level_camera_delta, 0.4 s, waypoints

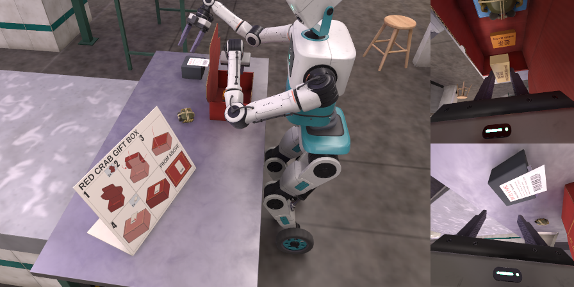R -153 823 1619, -47 77 -44, 68 0 -73, 90. L 101 829 1390, 8 79 61, -99 0 14, 41. Base. Camera 981, 0 69 73, 100 0 0

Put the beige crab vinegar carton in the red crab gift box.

R500500500500501500500 L480550500500499500490 B500500500
